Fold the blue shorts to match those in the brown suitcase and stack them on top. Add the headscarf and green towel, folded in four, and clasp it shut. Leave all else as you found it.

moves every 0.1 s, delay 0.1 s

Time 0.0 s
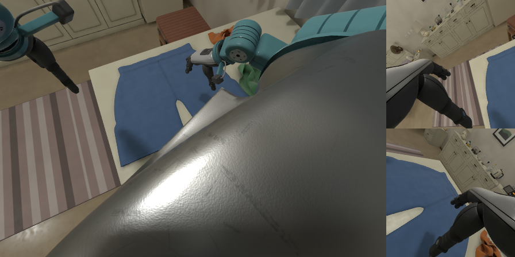C568 R506618346500600500425500566096t515488623i521606624m504606625e592584306 L424575314500600500575500434096t515512623i521394624m504394625e399534238 E452568

hold
E501490
E504464
E507431
E510405
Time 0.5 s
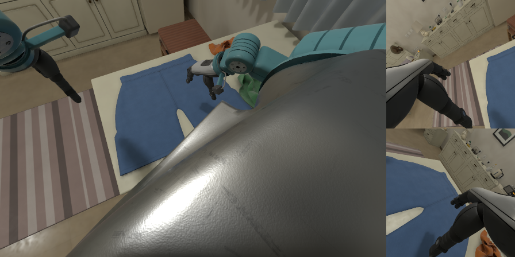C563 R507619345500600500426500567096t515488623i521606624m504606625e592585304 L425576313500600500574500433096t515512623i521394624m504394625e399535238 E452563

E510396
E509408
E506438
hold
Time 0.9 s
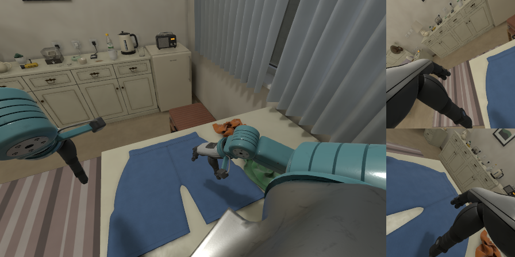C539 R512626339500600500429500570096t515488623i521606624m504606625e595592295 L428583311500600500571500430096t515512623i521394624m504394625e399543237 E455539

hold
hold
hold
hold
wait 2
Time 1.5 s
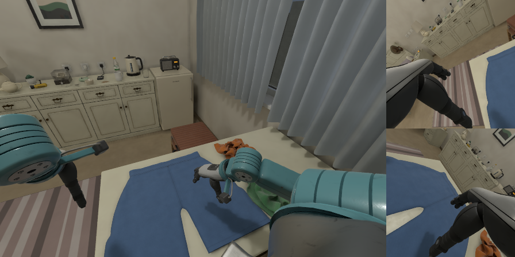C535 R513628339500600500429500571096t515488623i521606624m504606625e596594294 L429584311500600500571500429096t515512623i521394624m504394625e399544238 E455535

E510500
E531499
E559497
E589495
E615494
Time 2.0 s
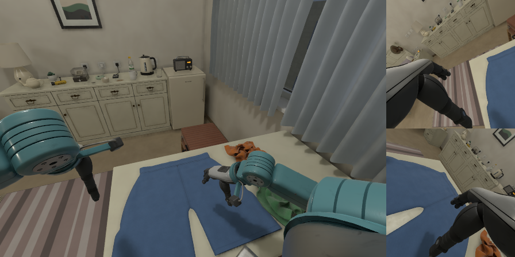C535 R525628337500600500438500578096t515488623i521606624m504606625e602594283 L438584319500600500562500422096t515512623i521394624m504394625e400544249 E461535

E637493
E652492
E660491
E659491
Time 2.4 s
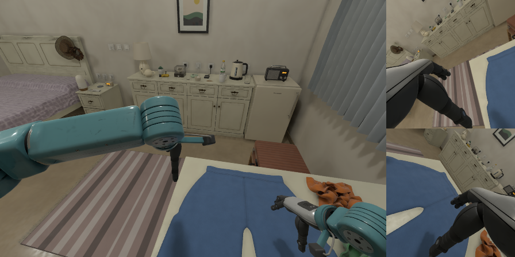C533 R584629300500600500498500600096t515488623i521606624m504606625e613594210 L504585338500600500502500400096t515512623i521394624m504394625e432545305 E499533

E651492
E635493
E613494
E585496
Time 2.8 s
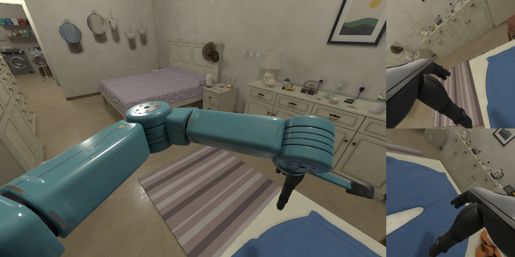C531 R609629234500600500559500581096t515488623i521606624m504606625e577595145 L569586313500600500441500419096t515512623i521394624m504394625e491546330 E536531

E554497
hold
hold
hold
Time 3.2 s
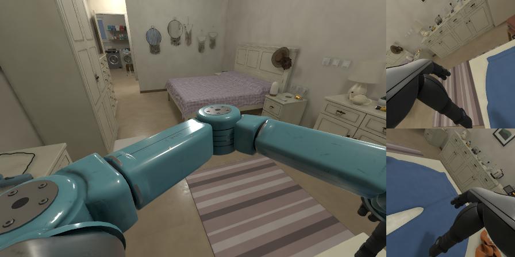C530 R607630208500600500576500565096t515488623i521606624m504606625e555595129 L586586294500600500424500435096t515512623i521394624m504394625e515546329 E550530

hold
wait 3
E493501
E477502
E454504
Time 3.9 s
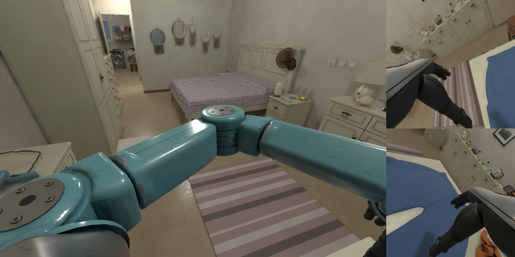C530 R607630209500600500576500565096t515488623i521606624m504606625e556595129 L586586294500600500424500435096t515512623i521394624m504394625e514546329 E549530

E428505
E403507
E381509
E361510
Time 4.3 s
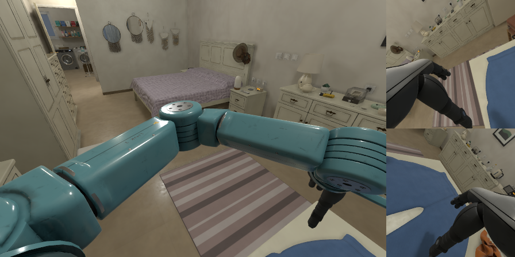C531 R609629237500600500556500583096t515488623i521606624m504606625e580595147 L566586315500600500444500417096t515512623i521394624m504394625e488545330 E534531

E346511
E334512
E327513
E325513
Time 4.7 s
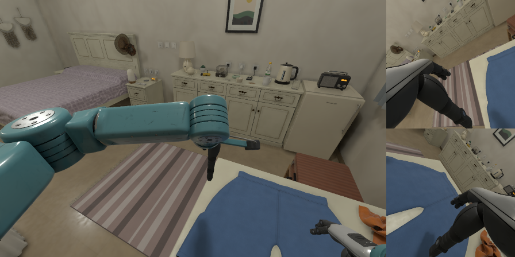C534 R574628310500600500485500599096t515488623i521606624m504606625e615594224 L491584338500600500515500401096t515512623i521394624m504394625e423544296 E491534

E328513
E336512
E348511
E364510
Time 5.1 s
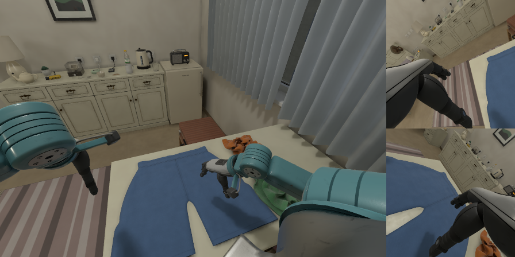C538 R500627340500600500421500562096t515488623i521606624m504606625e587593305 L420583303500600500579500438096t515512623i521394624m504394625e399543226 E448537

E384509
E408507
E434505
E461503
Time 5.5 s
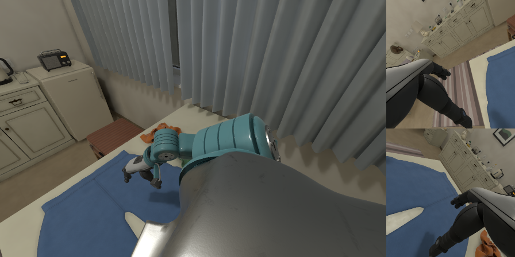C540 R447626327500600500401500517096t515488623i521606624m504606625e541592338 L395583256500600500599500483096t515512623i521394624m504394625e413542179 E420540

hold
hold
hold
hold
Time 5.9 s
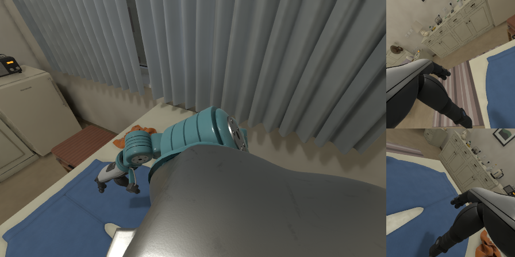C540 R438626321500600500400500507096t515488623i521606624m504606625e530592342 L393583246500600500600500493096t515512623i521394624m504394625e419542171 E414540

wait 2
E501500
E512503
E533509
E561517
E590525
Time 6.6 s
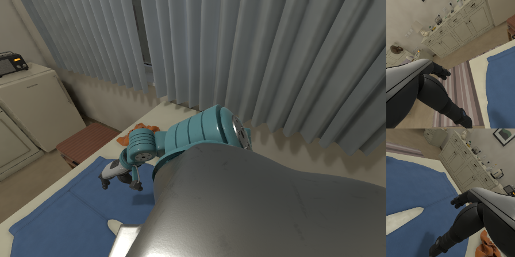C541 R443626324500600500401500512096t515488623i521606624m504606625e536592340 L394582251500600500599500488096t515512623i521394624m504394625e416542175 E417541

E616533
E638539
E654544
E662546
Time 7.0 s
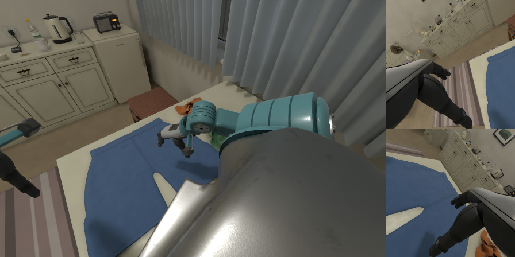C550 R500623342500600500421500562096t515488623i521606624m504606625e587589307 L419579305500600500579500438096t515512623i521394624m504394625e399539228 E448550

E663547
E657545
E644541
E624535
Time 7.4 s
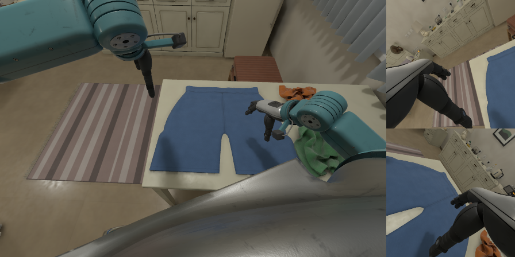C560 R564620323500600500473500596096t515488623i521606624m504606625e615586244 L477576340500600500527500404096t515512623i521394624m504394625e415536290 E484560

E599528
E569520
hold
hold
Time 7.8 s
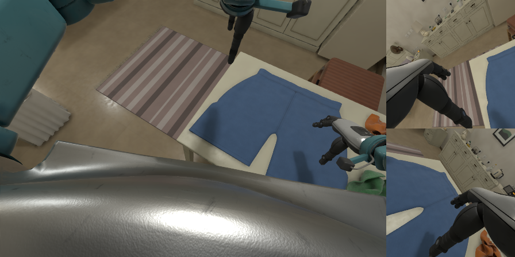C568 R597618286500600500520500598096t515488623i521606624m504606625e606584192 L528575341500600500480500402096t515512623i521394624m504394625e450534325 E512568

hold
hold
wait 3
B500501500
B501506500
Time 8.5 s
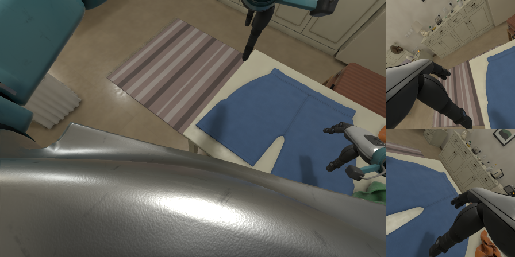C569 R600618280500600500526500597096t515488623i521606624m504606625e603584186 L534574339500600500474500403096t515512623i521394624m504394625e455534328 E515569

B504515500
B506524500
B508533500
B510541500
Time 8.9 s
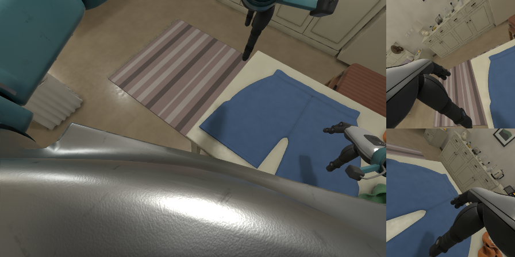C569 R600618280500600500526500597096t515488623i521606624m504606625e601584187 L534574339500600500474500403096t515512623i521394624m504394625e453534329 E515569

B511547500
B512553500
B514558500
B515562500
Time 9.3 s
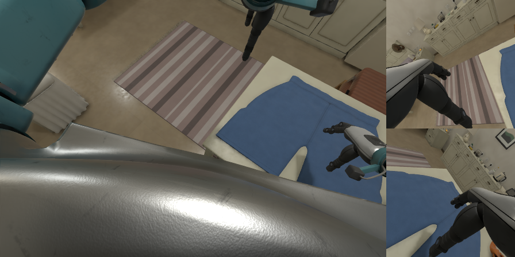C569 R600618280500600500526500597096t515488623i521606624m504606625e600584188 L534574339500600500474500403096t515512623i521394624m504394625e452534330 E515569

B515565500
B515566500
B516565501
B515563501
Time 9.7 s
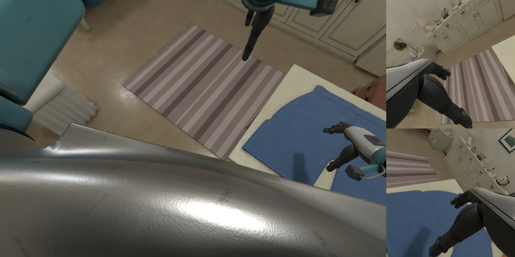C569 R600618280500600500526500597096t515488623i521606624m504606625e600584188 L534574339500600500474500403096t515512623i521394624m504394625e452534330 E515569

B515561500
B514557500
B512552500
B510546500
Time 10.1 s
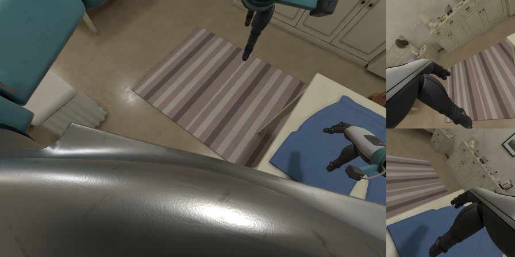C569 R600618280500600500526500597096t515488623i521606624m504606625e603584186 L534574339500600500474500403096t515512623i521394624m504394625e456534328 E515569

B509539500
B508531500
B506522500
B503513500
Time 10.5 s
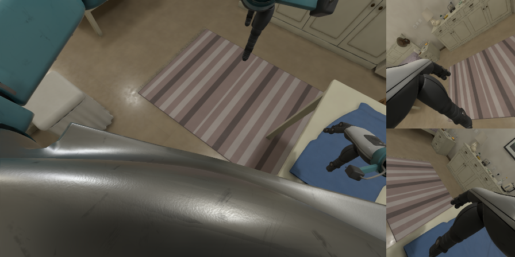C569 R600618280500600500526500597096t515488623i521606624m504606625e603584186 L534574339500600500474500403096t515512623i521394624m504394625e455534328 E515569

B501505500
B503502498
B507504494
B513508490
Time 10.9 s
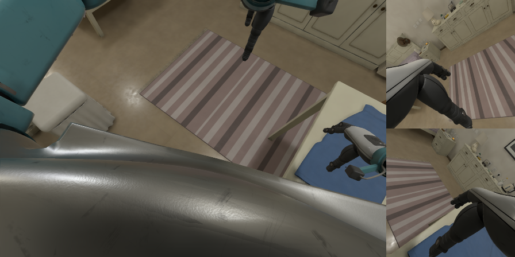C569 R600618281500600500526500597096t515488623i521606624m504606625e603584187 L534574339500600500474500403096t515512623i521394624m504394625e455534328 E515569

B518512486
B523515482
B527517478
B532519475
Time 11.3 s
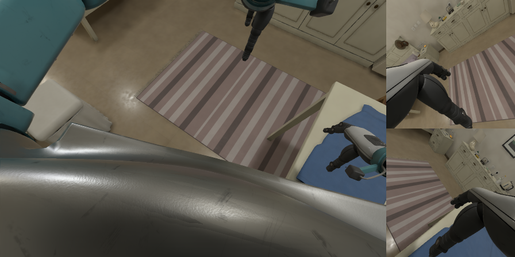C569 R600618281500600500526500597096t515488623i521606624m504606625e602584187 L534574339500600500474500403096t515512623i521394624m504394625e456534330 E515569

B536522472
B540525469
B544527465
B547528463
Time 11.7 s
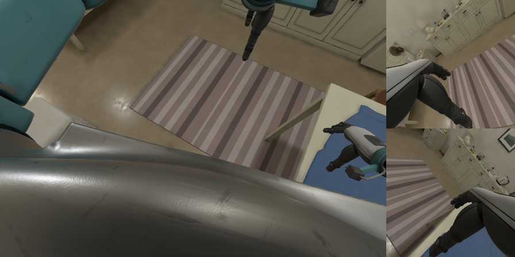C569 R600618281500600500526500597096t515488623i521606624m504606625e601584188 L534574339500600500474500403096t515512623i521394624m504394625e456534332 E515569

B550530461
B553531458
B556533456
B558534455
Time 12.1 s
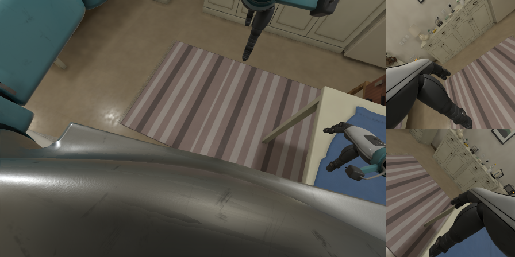C569 R600618281500600500526500597096t515488623i521606624m504606625e603584186 L534574339500600500474500403096t515512623i521394624m504394625e456534328 E515569

B560535454
B561535453
B561536452
B562536451
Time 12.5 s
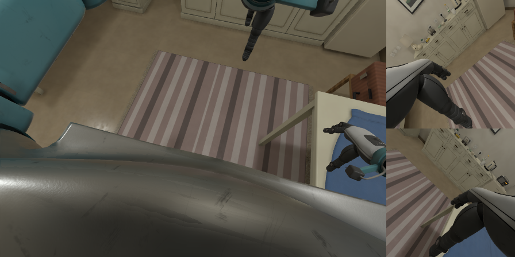C569 R600618280500600500526500597096t515488623i521606624m504606625e601584188 L534574339500600500474500403096t515512623i521394624m504394625e456534332 E515569

B562536451
B561536452
B560536453
B559535454
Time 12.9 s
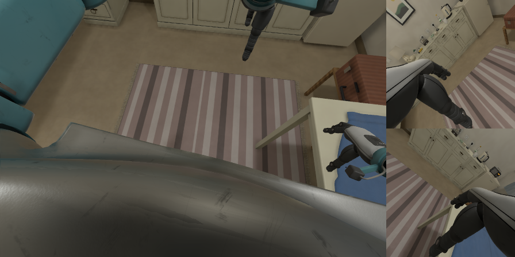C569 R600618280500600500526500597096t515488623i521606624m504606625e601584188 L534574339500600500474500403096t515512623i521394624m504394625e456534332 E515569

B558534455
B556532457
B553531459
B549530461
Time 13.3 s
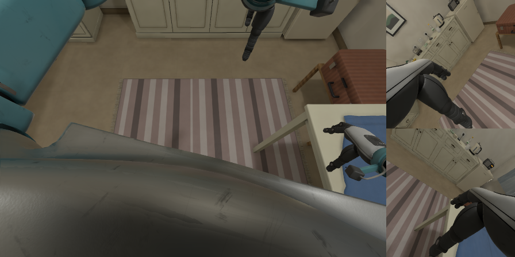C569 R600618280500600500526500597096t515488623i521606624m504606625e601584187 L534574339500600500474500403096t515512623i521394624m504394625e456534331 E515569

B546528463
B543526466
B539524469
B535521473
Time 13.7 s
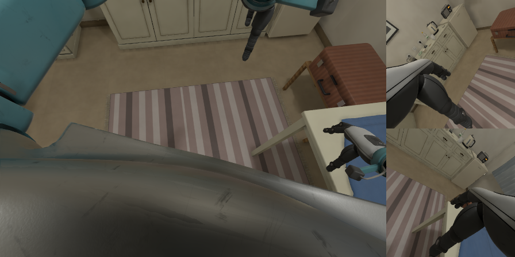C569 R600618280500600500526500597096t515488623i521606624m504606625e603584186 L534574339500600500474500403096t515512623i521394624m504394625e456534328 E515569

B531519476
B526516479
B521513483
B517510487
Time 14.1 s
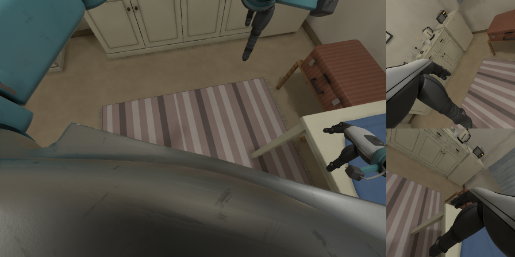C569 R600618280500600500526500597096t515488623i521606624m504606625e603584186 L534574339500600500474500403096t515512623i521394624m504394625e456534329 E515569

B512508490
B507505494
hold
hold
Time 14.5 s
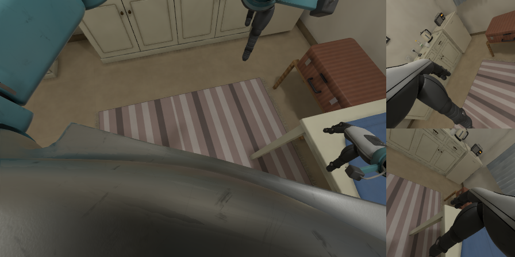C569 R600618280500600500526500597096t515488623i521606624m504606625e603584186 L534574339500600500474500403096t515512623i521394624m504394625e456534327 E515569

hold
hold
hold
hold
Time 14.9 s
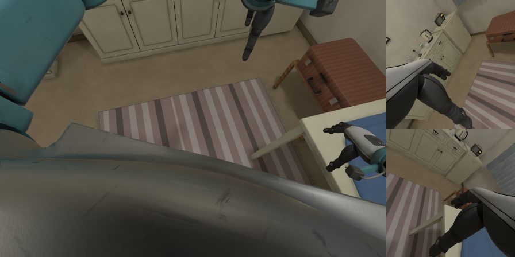C569 R600618280500600500526500597096t515488623i521606624m504606625e603584186 L534574339500600500474500403096t515512623i521394624m504394625e455534328 E515569

B503501498
B508503495
B513505491
B518507488
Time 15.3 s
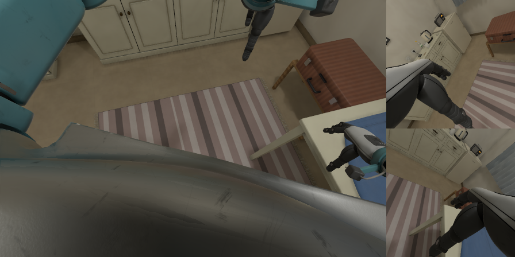C569 R600618281500600500526500597096t515488623i521606624m504606625e603584187 L534574339500600500474500403096t515512623i521394624m504394625e456534329 E515569

B522509485
B527510482
B531511479
B536513476
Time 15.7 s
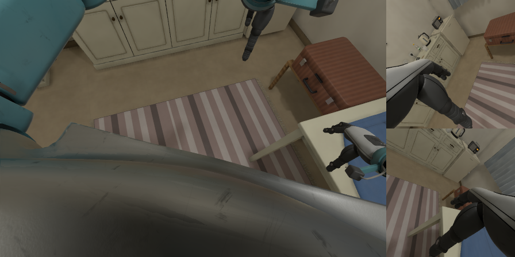C569 R600618281500600500526500597096t515488623i521606624m504606625e603584186 L534574339500600500474500403096t515512623i521394624m504394625e456534328 E515569

B540515474
B543516471
B547517469
B551518466
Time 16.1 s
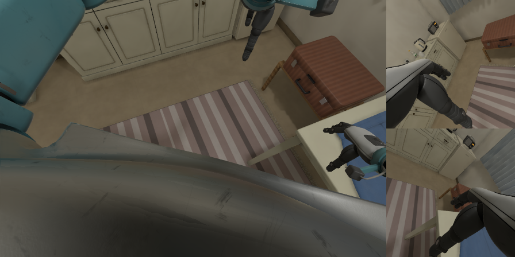C569 R600618280500600500526500597096t515488623i521606624m504606625e603584186 L534574339500600500474500403096t515512623i521394624m504394625e456534328 E515569

B554519464
B556520462
B559521461
B562522459
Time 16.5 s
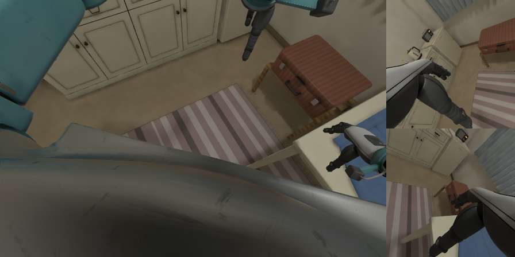C569 R600618280500600500526500597096t515488623i521606624m504606625e602584188 L534574339500600500474500403096t515512623i521394624m504394625e457534332 E515569

B564522458
B565523457
B566523456
B568523455
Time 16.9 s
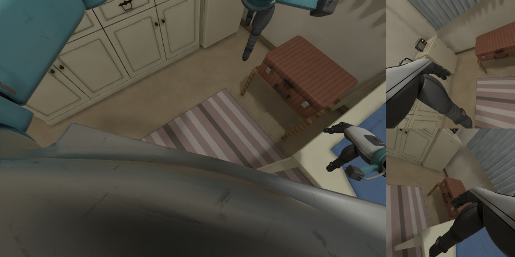C569 R600618280500600500526500597096t515488623i521606624m504606625e603584186 L534574339500600500474500403096t515512623i521394624m504394625e456534328 E515569

B569524454
B569524454
B568524455
B568524455
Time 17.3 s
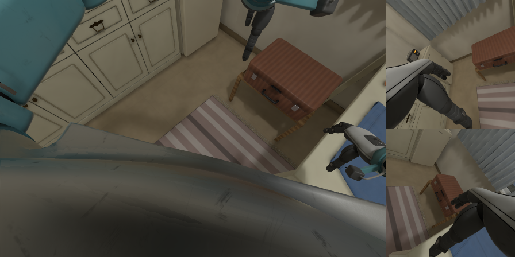C569 R600618280500600500526500597096t515488623i521606624m504606625e602584188 L534574339500600500474500403096t515512623i521394624m504394625e457534332 E515569

B568523455
B567523456
B565523457
B563522458
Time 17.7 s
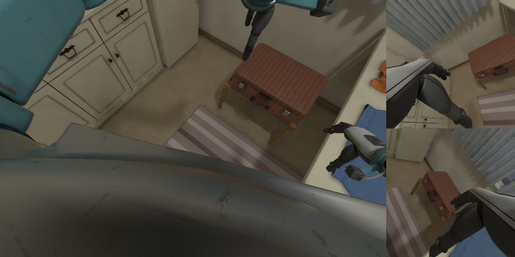C569 R600618280500600500526500597096t515488623i521606624m504606625e602584188 L534574339500600500474500403096t515512623i521394624m504394625e457534332 E515569

B561521459
B558520461
B555520463
B553519465
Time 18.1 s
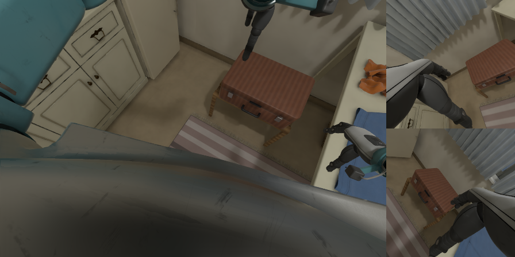C569 R600618280500600500526500597096t515488623i521606624m504606625e602584187 L534574339500600500474500403096t515512623i521394624m504394625e456534331 E515569

B550518467
B546517469
B542515472
B538514474
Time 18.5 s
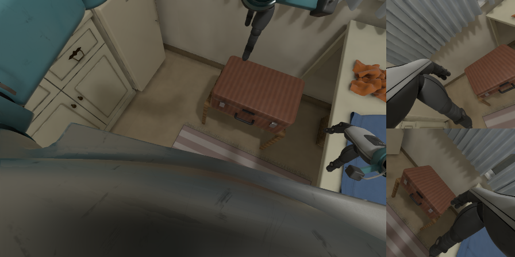C569 R600618280500600500526500597096t515488623i521606624m504606625e602584187 L534574339500600500474500403096t515512623i521394624m504394625e456534330 E515569

B534513477
B530511480
B526509483
B521508486
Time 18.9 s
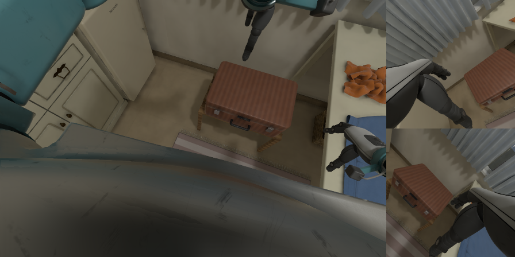C569 R600618280500600500526500597096t515488623i521606624m504606625e603584186 L534574339500600500474500403096t515512623i521394624m504394625e456534327 E515569

B516507489
B511505493
B506502496
hold
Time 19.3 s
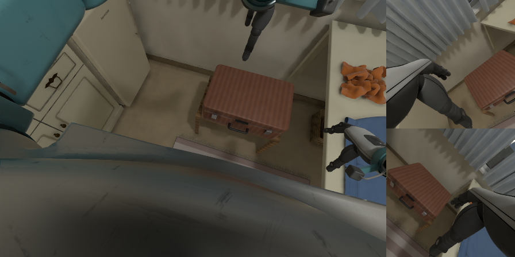C569 R600618280500600500526500597096t515488623i521606624m504606625e603584186 L534574339500600500474500403096t515512623i521394624m504394625e456534328 E515569

hold
hold
hold
hold
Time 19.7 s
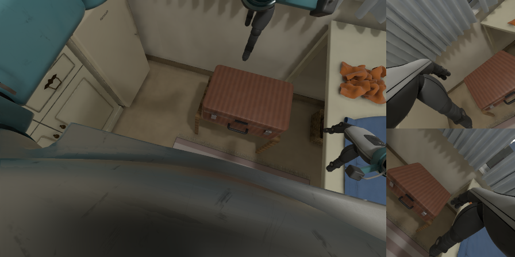C569 R600618281500600500526500597096t515488623i521606624m504606625e603584186 L534574339500600500474500403096t515512623i521394624m504394625e455534328 E515569

hold
hold
hold
E496498
E476491
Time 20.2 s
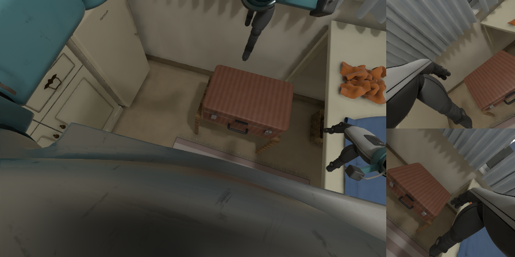C569 R600618280500600500526500597096t515488623i521606624m504606625e603584186 L534574339500600500474500403096t515512623i521394624m504394625e455534328 E515569

E446480
E418470
E405465
E413468
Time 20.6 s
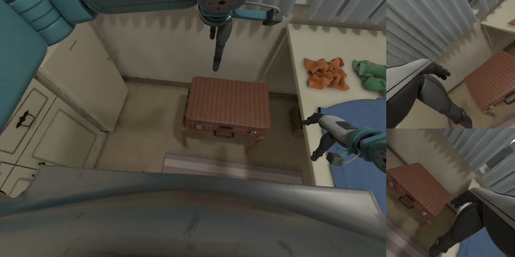C564 R587619302500600500502500600096t515488623i521606624m504606625e612585211 L509576343500600500498500400096t515512623i521394624m504394625e435535313 E501564

E440478
hold
hold
hold
